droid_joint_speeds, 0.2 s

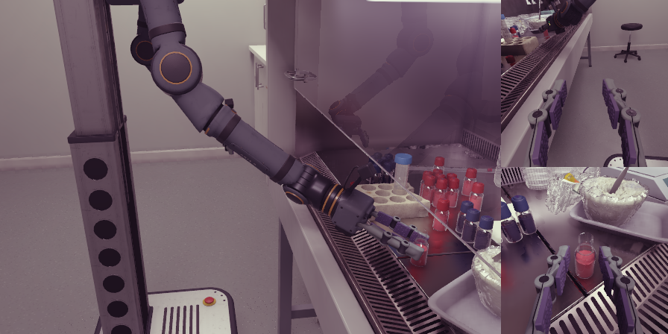R joints 4 18 47 75 28 138, 523 -512 837, 76 -58 -30, -61 -79 0, 37. L joints -18 3 69 92 -82 47, 262 17 854, 12 -99 -12, -99 -11 -6, 46. Torso joints 880. Camera 162 -1139 1249, 10 92 -37, 99 -12 -2

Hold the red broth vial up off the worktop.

[0.07, 0.02, -0.08, -0.03, -0.05, 0.06, 0.87, 0.00, 0.00, 0.00, 0.00, 0.00, 0.00, 0.57, 0.000]
